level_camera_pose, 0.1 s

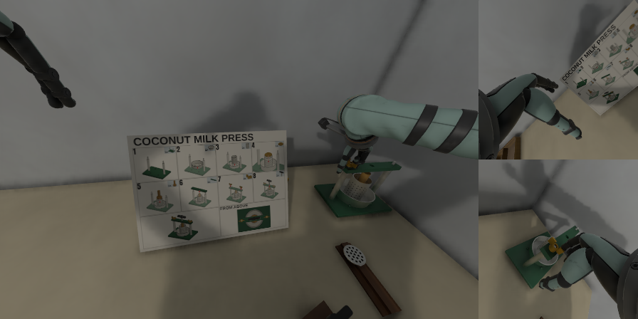R 345 273 380, 0 100 1, 92 0 39, 43, tips 13 2 104, 13 77 105, 5 38 60. L -201 62 152, 0 100 0, 20 0 -98, 81, tips 13 10 103, 18 -89 104, 3 -90 105. Base. Camera 453, 3 57 82, 100 -6 0
R586568345500600501592500539043t500500500i500500500m500500500 L450515288500600500520500402081t500500500i500500500m500500500 B500500500

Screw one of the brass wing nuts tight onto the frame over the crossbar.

R581568346500600500587500549040t500501500i500497500m500499502 L450516288500600500520500402081
